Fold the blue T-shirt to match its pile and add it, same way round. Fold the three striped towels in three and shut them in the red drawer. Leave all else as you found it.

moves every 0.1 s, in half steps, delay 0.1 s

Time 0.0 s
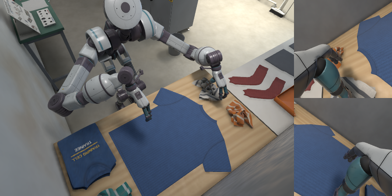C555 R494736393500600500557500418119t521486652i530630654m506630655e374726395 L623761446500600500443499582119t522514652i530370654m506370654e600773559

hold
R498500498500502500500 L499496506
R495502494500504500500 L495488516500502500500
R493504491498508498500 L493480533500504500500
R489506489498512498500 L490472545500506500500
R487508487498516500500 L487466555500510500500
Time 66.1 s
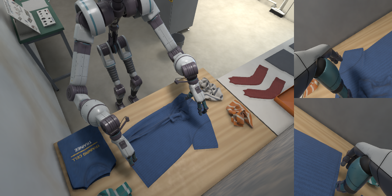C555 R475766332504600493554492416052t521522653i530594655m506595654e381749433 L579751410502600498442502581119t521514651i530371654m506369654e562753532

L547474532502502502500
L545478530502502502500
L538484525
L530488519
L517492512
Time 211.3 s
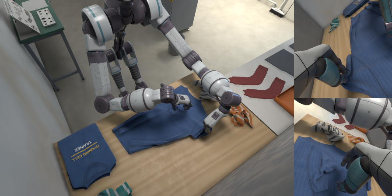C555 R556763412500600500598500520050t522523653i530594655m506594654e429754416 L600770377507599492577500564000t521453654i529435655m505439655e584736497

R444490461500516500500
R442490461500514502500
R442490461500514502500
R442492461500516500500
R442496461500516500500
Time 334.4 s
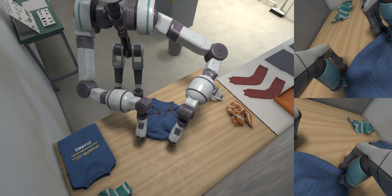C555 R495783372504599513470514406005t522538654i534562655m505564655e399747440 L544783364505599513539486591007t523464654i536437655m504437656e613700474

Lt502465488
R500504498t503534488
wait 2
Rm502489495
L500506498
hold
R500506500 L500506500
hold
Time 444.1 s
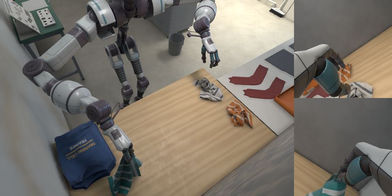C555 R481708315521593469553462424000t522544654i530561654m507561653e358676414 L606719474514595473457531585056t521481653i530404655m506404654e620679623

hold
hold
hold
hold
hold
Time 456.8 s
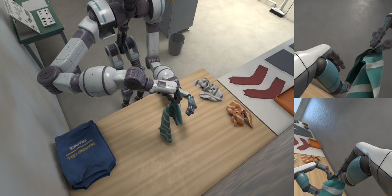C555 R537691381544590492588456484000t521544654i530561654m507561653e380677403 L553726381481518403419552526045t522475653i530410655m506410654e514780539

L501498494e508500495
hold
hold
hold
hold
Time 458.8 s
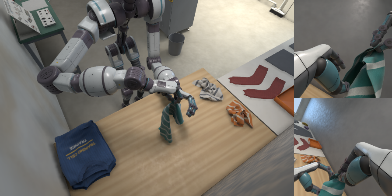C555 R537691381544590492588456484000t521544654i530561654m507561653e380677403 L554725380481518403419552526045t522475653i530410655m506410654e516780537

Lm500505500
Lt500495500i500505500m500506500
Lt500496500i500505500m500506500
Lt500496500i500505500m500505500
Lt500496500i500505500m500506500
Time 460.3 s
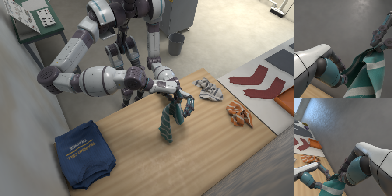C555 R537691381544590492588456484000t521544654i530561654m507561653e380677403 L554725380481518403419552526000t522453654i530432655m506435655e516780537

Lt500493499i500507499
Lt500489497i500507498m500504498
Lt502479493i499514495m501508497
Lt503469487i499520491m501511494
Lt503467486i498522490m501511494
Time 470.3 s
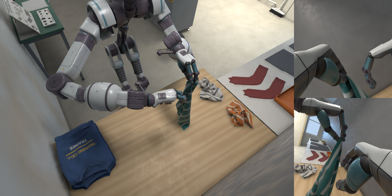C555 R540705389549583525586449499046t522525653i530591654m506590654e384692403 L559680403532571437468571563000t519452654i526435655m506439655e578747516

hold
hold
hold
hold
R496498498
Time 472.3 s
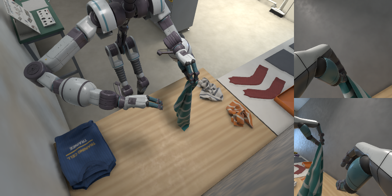C555 R511702379574566514565435460045t522525653i530590654m506591654e349687422 L559680403532571437468571563000t519452654i525435655m506439655e578747516

R478512496507518489500
R484508499507514491500
R490506501503510494500
R496502498502504498500
hold
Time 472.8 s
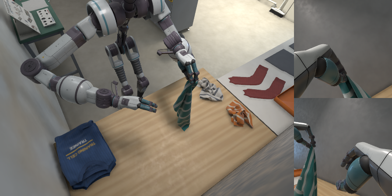C555 R506704378581558507552433447045t522525653i530590654m506591654e343689429 L559680403532571437468571563000t519452654i525435655m506439655e578747516

hold
hold
hold
hold
hold
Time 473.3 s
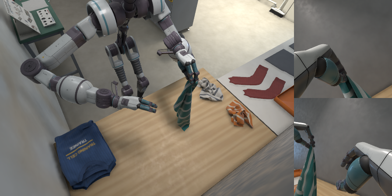C555 R506704378581558507552433447045t522525653i530590654m506591654e343689429 L559680403532571437468571563000t519452654i525435655m506439655e578747516

hold
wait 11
R500502502500502498500 L500498498500500496500
R500504504502504498500 L500498498501502492500
R500508504504504496500 L500498496503506486500
R500508504504506496500 L499496494504508482500
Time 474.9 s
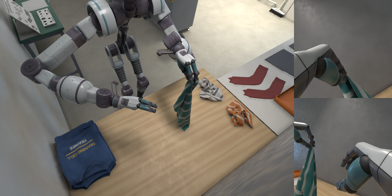C555 R506705378582557506550433445045t522525653i530590654m506591654e342689429 L559680403533570437471571564000t519452654i526435655m506439655e579746516

R501514506504508496500 L499496492504508480500
R499510506504510496500 L499496492504508478500
R499514506506510495500 L499496492504508476500
R501510508505508493500 L497496492504508476500
R501514508503508494500e499524508 L499496492504510476500
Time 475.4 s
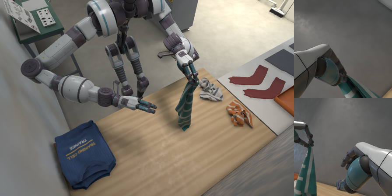C555 R506707379585553502543433439045t522525653i530590654m506591654e341690430 L559678401543565437490573568000t519452654i526435655m506439654e585742518

R501516506504510496500e499520508 L501498492506510475500e535474513
R503512506506510495500e501514506 L501496492504510476500e535470511
R503510508505508493500e500512504 L501494492504510478500e531472513
R501516508503508494500e500516504 L501498492506508477500e527474510
R501512506503508494500e501516506 L499494492506508475500
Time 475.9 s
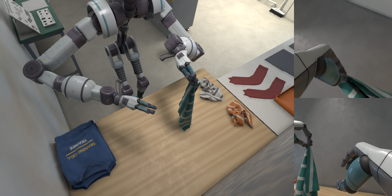C555 R506710381587549497535434433045t522525653i530590654m506591654e341695432 L560677399551557436511570571000t520452654i525435655m506439654e594735520

R503514506506508495500e502518504 L499498492506506475500
R503514506504508496500e502518504 L501496490508504477500
R503514508503508494500 L501498490510504477500
R503514508503506494500 L501494490510502477500
R503514508506506495500 L501498492510502475500
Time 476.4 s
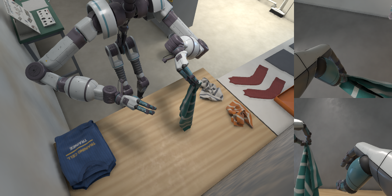C555 R507713382589544492526435429045t522525653i530590654m506591654e342700433 L560676396560549437530560574000t520451654i525435655m506439654e600727520

R503512506504506496500 L501496490510502475500
R503514508503506494500 L501498490510502477500
R503516508503506494500 L501498490510502477500
R503514508503508494500 L501496490510504477500
R505514508503508494500 L501496490510504477500
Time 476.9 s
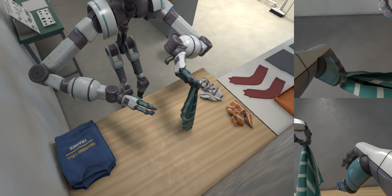C555 R507717384591540489519436425045t522525653i530590654m506591654e343706435 L561675394569539440543545578000t520451654i525435655m506439654e604719518

R505514508506506495500 L503496492510502475500e516462495
R505514508506506495500 L503500492510502475500e516462495
R503512506504506496500 L503496490508502477500
R503514506504506496500 L501500490508502481500
R504508504502504496500 L501498494507502485500
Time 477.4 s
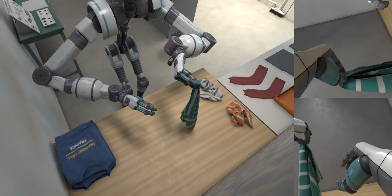C555 R508720386592536485511439422045t522525653i530590654m506591654e344711436 L562674391576528441553528580000t519451654i526435655m506439654e607711517

R502508504502504498500 L502500496505502489500
hold
hold
hold
hold
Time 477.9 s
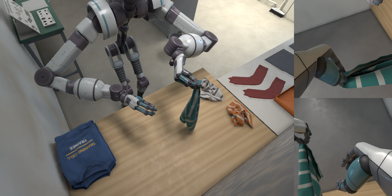C555 R509722387592534483508440421045t522525653i530590654m506591654e345714437 L562673390577524441555520581000t519451654i526435655m506439654e608708516

hold
hold
hold
hold
hold
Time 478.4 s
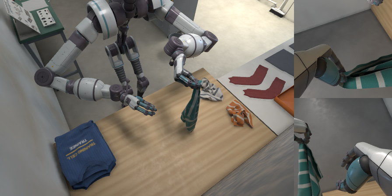C555 R509722387592535483508440421045t522525653i530590654m506591654e345714437 L562673390577524441555521581000t519451654i526435655m506439654e608708516

hold
hold
hold
hold
hold
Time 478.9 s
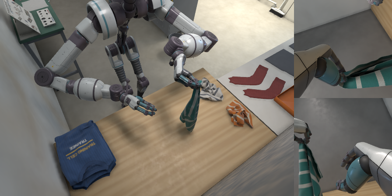C555 R509722387592535483508440421045t522525653i530590654m506591654e345714437 L562673390577524441555521581000t519451654i526435655m506439654e608708516

hold
hold
hold
hold
hold
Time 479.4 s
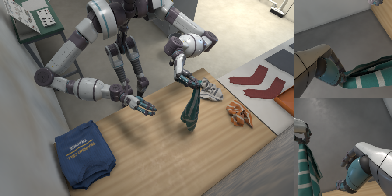C555 R509722387592535483508440421045t522525653i530590654m506591654e345714437 L562673390577524441555521581000t519451654i526435655m506439654e608708516

hold
hold
hold
hold
hold
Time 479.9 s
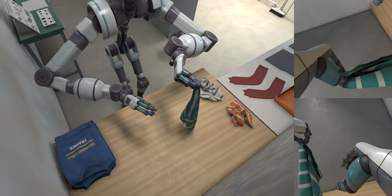C555 R509722387592535483508440421045t522525653i530590654m506591654e345714437 L562673390577524441555521581000t519451654i526435655m506439654e608708516

hold
hold
hold
hold
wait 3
R510500501500500498500
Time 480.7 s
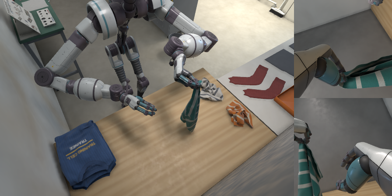C555 R509722387592535483508440421045t522525653i530590654m506591654e345714437 L562673390577524441555521581000t519451654i526435655m506439654e608708516

R522502500502502496500
R534502499504506496500 L500500500
R540500496504508496500
R548500498505508493500
R554502499505508491500
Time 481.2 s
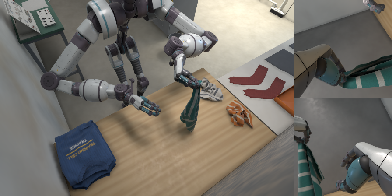C555 R516722386593532480502441419045t522525653i530590654m506591654e352721436 L562673390577524441555521581000t519451654i526435655m506439654e608708516

R556502499505508491500
R556502499505508493500
R556500499505510493500
R556502499505510493500
R556502499505510491500
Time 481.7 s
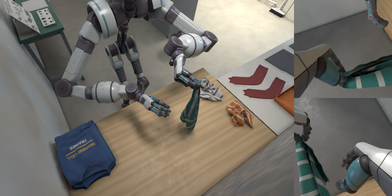C555 R531722386593526474492446416045t522525653i530590654m506591654e369736433 L562673390577524441555521581000t519451654i526435655m506439654e608708516

R554502499505508491500
R550502499503508494500
R546502498504508496500
R536502499504506496500
R526500500502504496500
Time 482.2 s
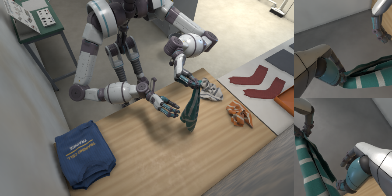C555 R545722385592522469483450415045t522525653i530590654m506591654e387747434 L562673390577524441555521581000t519451654i526435655m506439654e608708516

R512500501
hold
hold
hold
hold
R504500498
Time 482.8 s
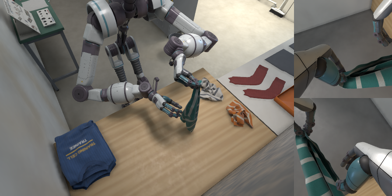C555 R547722385592521468481451415045t522525653i530590654m506591654e391750435 L562673390577524441555521581000t519451654i526435655m506439654e608708516

R507498493
R513498491
R517498488
R521498486
R523496484
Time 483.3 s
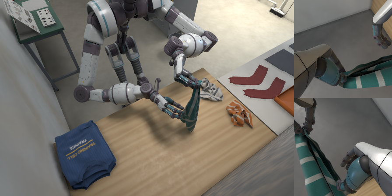C555 R550722383592521468481451415045t522525653i530590654m506591654e394750434 L562673390577524441555521581000t519451654i526435655m506439654e608708516

R523496484
R523498486
R521496486
R519498488
R515498491
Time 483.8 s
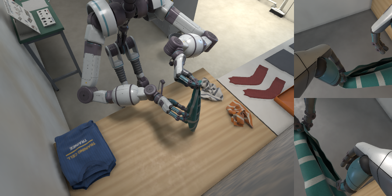C555 R556721378592521468481451415045t522525653i530590654m506591654e400750432 L562673390577524441555521581000t519451654i526435655m506439654e608708516

R511500493
hold
hold
hold
hold
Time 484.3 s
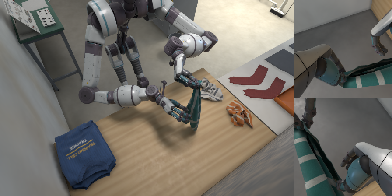C555 R558721377592521468481451415045t522525653i530590654m506591654e403750431 L562673390577524441555521581000t519451654i526435655m506439654e608708516

hold
hold
hold
hold
hold
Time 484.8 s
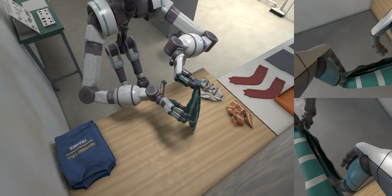C555 R558721377592521468481451415045t522525653i530590654m506591654e403750431 L562673390577524441555521581000t519451654i526435655m506439654e608708516

hold
hold
hold
hold
hold
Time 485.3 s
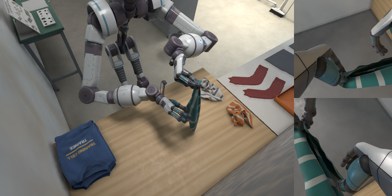C555 R558721377592521468481451415045t522525653i530590654m506591654e403750431 L562673390577524441555521581000t519451654i526435655m506439654e608708516

hold
Rt500501500m500499500
Rt500505500i500496500m500495500
hold
Rt500504500i500496500m500495500
Rt500504500i500496500m500495500
Rm500495500
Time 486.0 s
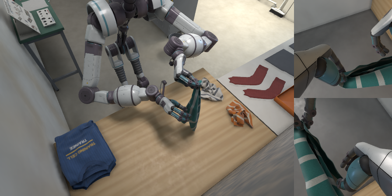C555 R558721377592521468481451415035t522530653i530586654m506585654e403750431 L562673390577524441555521581000t519451654i526435655m506439654e608708516

Rt500503500i500496500m500495500
Rt500504500i500496500m500495500
Ri500496500m500495500
Rt499504500i500496500m500495500
Rt499504500i500496500m500495500
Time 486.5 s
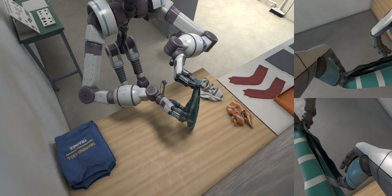C555 R558721377592521468481451415023t522535653i530580654m506577654e403750431 L562673390577524441555521581000t519451654i526435655m506439654e608708516

Rt500504500i500496500m500495500
Rt500504500i500496500m500495500
Rt500504500i500496500m500495500
Rt500504500i500496500m500495500
Rt500504500i500496500m500495500
